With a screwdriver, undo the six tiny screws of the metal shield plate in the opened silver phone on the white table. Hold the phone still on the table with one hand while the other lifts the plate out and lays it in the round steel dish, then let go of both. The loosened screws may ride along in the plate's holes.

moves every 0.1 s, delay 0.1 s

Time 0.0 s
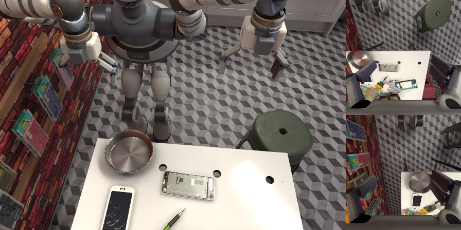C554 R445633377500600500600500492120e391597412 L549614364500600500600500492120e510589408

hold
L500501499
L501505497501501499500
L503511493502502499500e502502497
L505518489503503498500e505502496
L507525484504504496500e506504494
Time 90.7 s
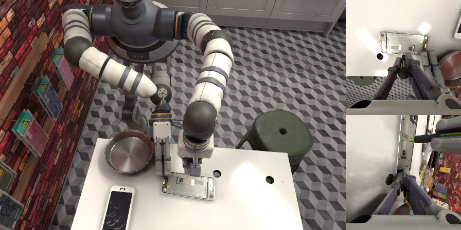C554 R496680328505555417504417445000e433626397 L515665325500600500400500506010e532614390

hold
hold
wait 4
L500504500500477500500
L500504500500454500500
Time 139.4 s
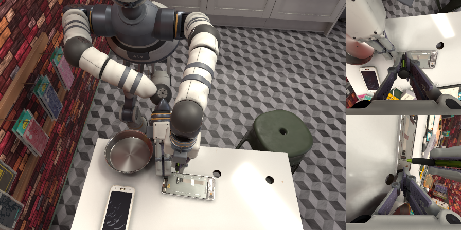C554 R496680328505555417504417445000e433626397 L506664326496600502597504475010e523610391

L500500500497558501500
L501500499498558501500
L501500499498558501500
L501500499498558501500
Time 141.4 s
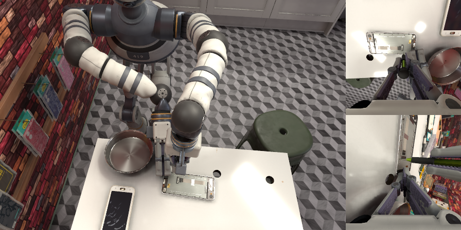C554 R496680328505555417504417445000e433626397 L507664326496600501401496510010e529614389

hold
hold
hold
hold
L500504500501477499500
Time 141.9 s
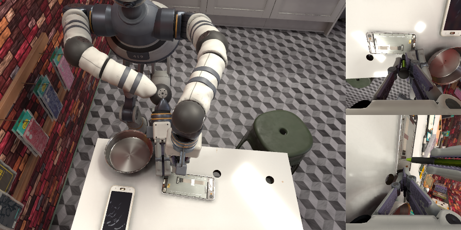C554 R496680328505555417504417445000e433626397 L507664326496600501401496510010e529614389

L500504500502454499500
L500504500503443499500e500500500
L499504500503442499500
L499504500503441499500
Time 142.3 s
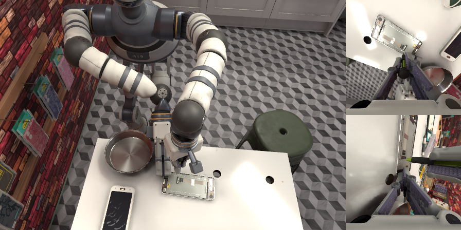C554 R496680328505555417504417445000e433626397 L507664326496600501412497452010e529613390

L499504500503441499500
L499504500503441500500
L499504500503442499500
L499504500503441499500
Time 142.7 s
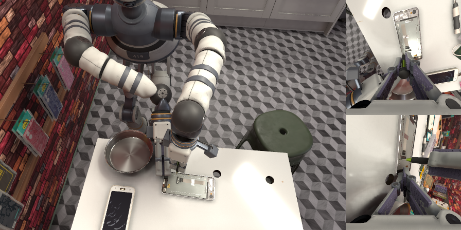C554 R496680328504555417504417445000e433626397 L507664326496600501476500403010e527612390

L499504500503441499500
L499504500503441499500
L499504500503441499500
L499504499503442499500
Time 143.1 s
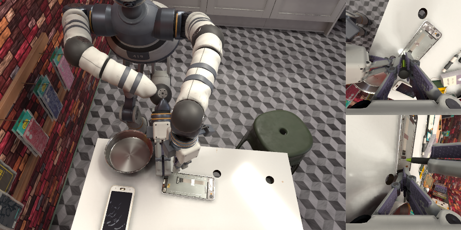C554 R496680328504555417503417445000e433626397 L507664326496600501555503417010e526610391

L499504499503442499500
L499504499503441499500e497501500
L499504499503441499500
L500504499503441499500
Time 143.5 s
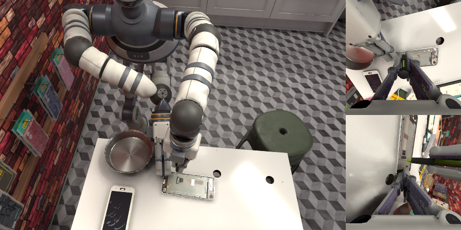C554 R496680328504555417503417445000e433626397 L506664326496600501599504484010e523610391

L500504499503442499500
L500504499502441499500
L500504499502441499500
L500504499503441499500
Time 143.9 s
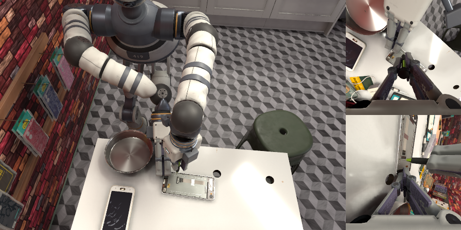C554 R496680328504555417503417445000e433626397 L506664326496600501579503561010e521609391

L500504499503442499500
L501504499503441499500
L501504499503442499500
L501504499503442499500
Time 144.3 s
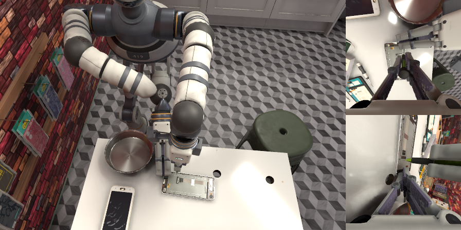C554 R496680328504555417503417445000e433626397 L507664326496600501509499600010e519609392

L500504500503441498500
L500504500503441498500
L501503500502445499500
L501501500502464500500
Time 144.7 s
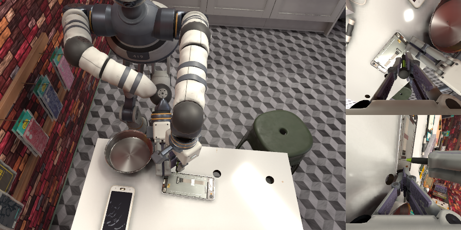C554 R496680328504555417503417445000e433626397 L507664326496600501434496575010e517609392

L500499500501489500500
L500498499500519500500
L499499499498543500500
L500500500498555501500
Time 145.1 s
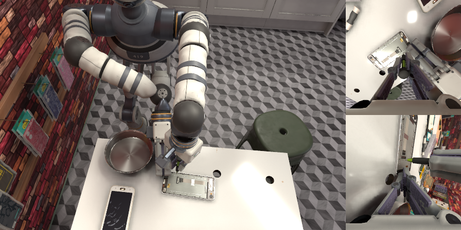C554 R496680328504555417503417445000e433626397 L507664326496600502433496574010e516609392

L500500500497557501500e508499499
L500500499497558501500
L499501499498558501500
L499500500498557501500
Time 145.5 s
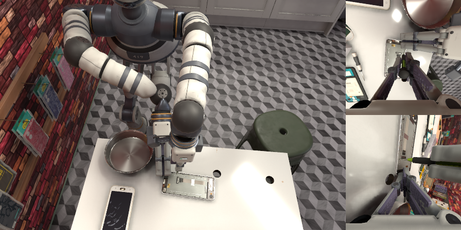C554 R496680328504555417504417445000e433626397 L507664326496600501508499600010e519609392

L499501500498557501500
L500500500498557501500
L500501500498557501500
L500501501497558501500
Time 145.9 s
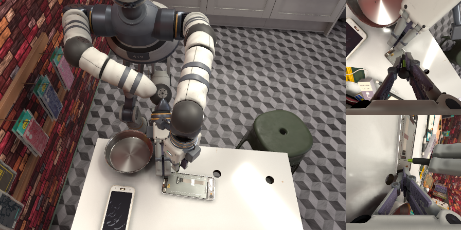C554 R496680328505555417503417445000e433626397 L506664326496600502578502562010e520610391

L500501501497557501500
L500500500498557500500
L500500500498558500500
L500501500498557501500
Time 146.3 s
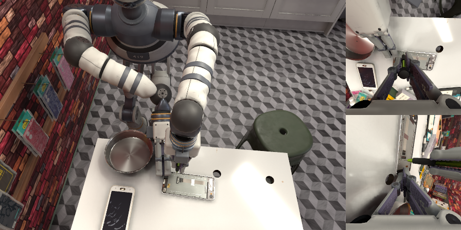C554 R496680328505555417504417445000e433626397 L506664326496600501599504486010e522609391

L501500500498558501500e509503499
L501500500498557501500
L501500500498558501500
L500501500498558501500
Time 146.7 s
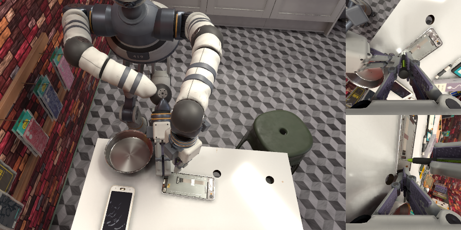C554 R496680328505555417504417445000e433626397 L507664326496600502557504418010e525610391

L501501499497558501500
L501501499497557501500
L500500499498557501500
L500500499498558500500
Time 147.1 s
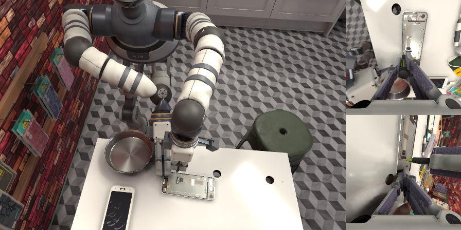C554 R496680328505555417504417445000e433626397 L507664326496600501478500402010e527611390

L500500499497558501500
L500501499497558501500
L501501499498557501500
L500501499498557501500
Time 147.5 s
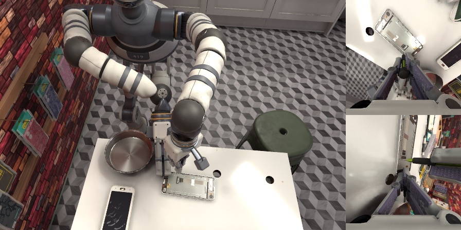C554 R496680328505555417504417445000e433626397 L507664326496600501413497450010e528612390

L500501499498553501500
L500502499498535500500
L500503499
L500503499500502500500
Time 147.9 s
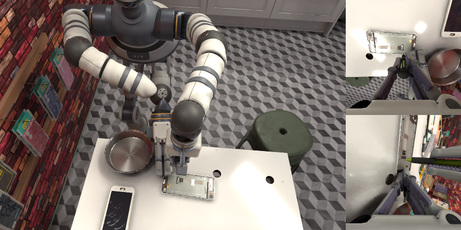C554 R496680328505555417504417445000e433626397 L507664326496600501400496509010e528614389

L500504499
hold
hold
hold
hold
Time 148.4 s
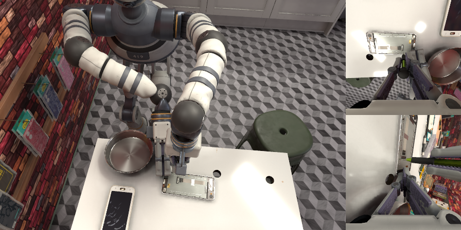C554 R496680328505555417504417445000e433626397 L507664326496600501401496509010e528614389

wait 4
L500504500501477500500
L500504500502454500500e502499500
L500504500503443499500e500500501
L499504500503442499500e499500500
